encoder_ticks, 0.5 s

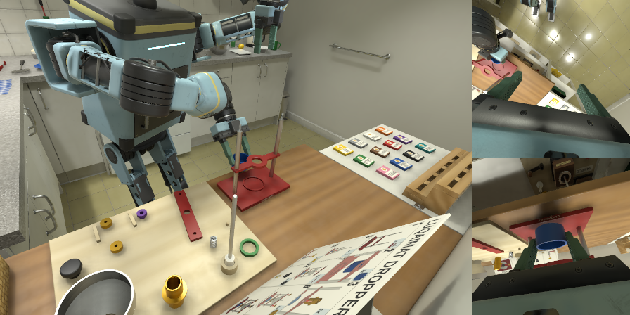R joints 106 15 -110 114 -129 97 -52, 462 -75 67, 60 -28 -75, 42 91 0, 55. L joints 122 40 -70 105 114 -115 73, 389 190 349, 0 0 -100, 0 100 0, 110. Torso joints 490. Base. Camera 730 -638 488, -37 74 -56, 87 49 6
3257,2213,799,3341,578,3151,1458,55,3437,2501,1249,3247,3340,737,2883,110,490,0,0,2048

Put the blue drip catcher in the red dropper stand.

3251,2241,780,3294,549,3092,1409,45,3437,2501,1249,3247,3340,737,2883,110,490,0,0,2048
